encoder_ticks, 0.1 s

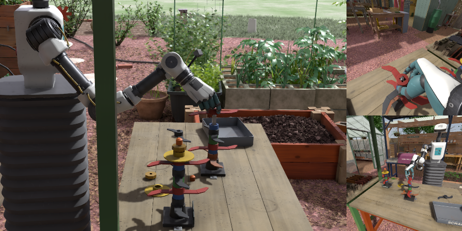R joints 33 13 94 -9 -85 68, 605 -363 240, 45 22 -87, 44 -90 0, 19, tips 15 24 124, 16 70 125, 6 45 63, -10 42 56, -22 41 51. Torso joints 448. Base. Camera 190 -2082 788, 15 94 -31, 99 -15 1
2423,2196,3118,1950,1077,2824,19,15,24,124,16,70,125,6,45,63,-10,42,56,-22,41,51,448,0,0,2048

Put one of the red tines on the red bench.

2465,2199,3132,1955,1024,2807,4,17,44,119,18,49,119,6,45,63,-10,44,56,-21,41,52,448,0,0,2048
